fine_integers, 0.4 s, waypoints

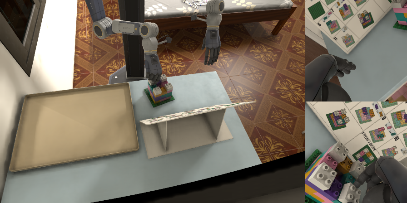R 459 121 108, 9 -18 -98, 92 38 1, 15, tips 14 25 124, 15 65 125, 7 45 63, -10 43 56, -22 42 51. L 303 411 132, 0 0 -100, -100 0 0, 96, tips 15 12 123, 21 -106 124, 4 -106 125, -12 -107 122, -28 -104 102. Base. Camera 1063 81 836, -55 4 -84, 2 100 4
45940,12109,10825,16445,24653,-1581,1458,1382,2540,12375,1500,6519,12513,668,4477,6297,-1025,4302,5586,-2200,4162,5080,30266,41091,13221,22221,-22188,-52,9600,1502,1222,12300,2108,-10596,12412,381,-10633,12534,-1247,-10688,12155,-2814,-10437,10222,0,0,0

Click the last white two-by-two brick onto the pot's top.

45931,11996,11144,16439,24690,-1681,59,1798,5852,11180,2106,3378,11072,665,4429,6365,-1061,4252,5563,-2131,4082,5150,30353,41097,13191,22223,-22193,-73,9600,1502,1200,12308,2112,-10567,12423,384,-10616,12537,-1256,-10690,12154,-2815,-10437,10222,-7,-9,-4
